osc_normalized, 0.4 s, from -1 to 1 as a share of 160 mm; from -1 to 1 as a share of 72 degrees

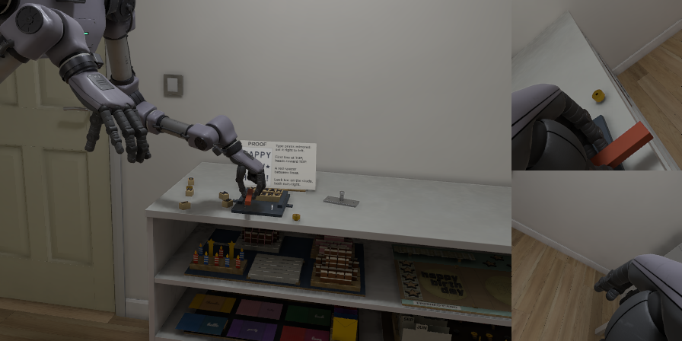R 430 -247 345, 0 0 -100, 100 0 0, 96, tips 15 -12 123, 26 105 124, 5 106 125, -16 106 122, -40 102 103. L 379 429 68, -1 1 -100, -95 -31 1, 12, tips 16 -32 125, 22 -60 125, 5 -59 125, -12 -43 56, -28 -41 50. Base. Camera 1031 -959 558, -40 88 -26, 90 42 4

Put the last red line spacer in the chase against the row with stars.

[0.000, 0.000, 0.000, 0.000, 0.000, 0.000, -1.00, 0.000, 0.000, 0.000, 0.000, 0.000, 0.000, 0.000, 0.000, 0.000, 0.000, 0.000, 0.000, 0.000, 0.000, 0.000, 0.004, 0.174, -0.003, 0.008, 0.006, 0.458, 1.00, 0.000, 0.000, 0.000, 0.000, 0.000, 0.000, 0.000, 0.000, 0.000, 0.000, 0.000, 0.000, 0.000, 0.000, 0.000, 0.000, 0.000, 0.000]
